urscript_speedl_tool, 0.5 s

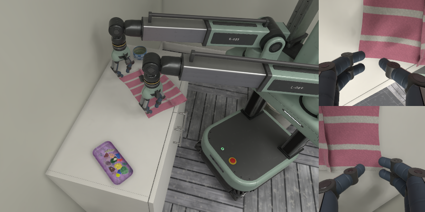R -177 786 805, -1 100 -1, -83 -1 -56, 22, tips 0 -20 146, 12 19 147, -12 19 147. L -33 786 589, -1 100 -1, 83 2 56, 22, tips 0 20 146, 12 -19 146, -12 -19 146. Camera 835, -1 80 60, 100 1 0

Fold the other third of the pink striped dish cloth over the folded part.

speedl(in_tool([-0.006, -0.001, 0.013, 0.00, 0.00, -0.09]), a=5) # right
rq_move(211) # right
set_thumb([0.000, 0.000, 0.000]) # right
set_index([0.000, 0.000, 0.000]) # right
set_middle([0.000, 0.000, 0.000]) # right
speedl(in_tool([0.008, -0.003, 0.013, -0.01, 0.01, 0.10]), a=5) # left
rq_move(209) # left
set_thumb([0.000, 0.000, 0.000]) # left
set_index([0.000, 0.000, 0.000]) # left
set_middle([0.000, 0.000, 0.000]) # left
